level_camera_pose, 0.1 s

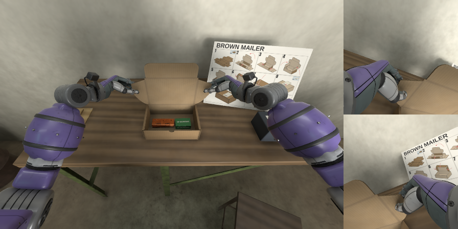R 149 343 452, -81 52 27, 32 0 95, 7, tips 15 36 125, 21 57 126, 4 59 126, -13 61 122. L -152 343 450, 81 53 25, 29 0 -96, 15, tips 15 -31 124, 21 -62 125, 4 -59 125, -13 -61 122. Base. Head 0 48. Camera 1307, 0 74 67, 100 0 0
R537586363419552527532500595007t500500500i500500500m500500500r500500500 L462586363581553525529500404015t500500500i500500500m500500500r500500500 B500500500 E500500

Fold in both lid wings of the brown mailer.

R537586363419552527532500595000t500505499i500494499m500494499r500502500 L462586363581553525529500404009t500497500i500504500m500505500r500498500 E500499
